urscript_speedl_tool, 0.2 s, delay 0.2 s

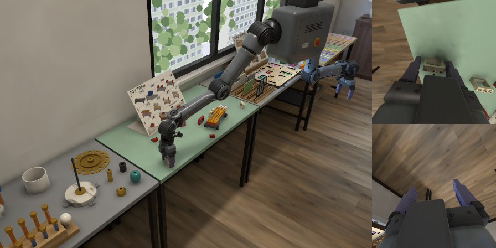R 1125 1003 1935, 0 100 0, 34 0 -94, 94. L -93 1056 1260, 0 100 0, -54 0 84, 65. Base. Camera 1080, 0 54 84, 100 0 0

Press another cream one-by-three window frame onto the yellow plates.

speedl(in_tool([0.000, 0.000, 0.000, 0.00, 0.00, 0.00]), a=5) # right
rq_move(0) # right
speedl(in_tool([0.000, 0.001, 0.002, 0.00, 0.00, 0.00]), a=5) # left
rq_move(235) # left
set_base([0.000, 0.000, 0.00])
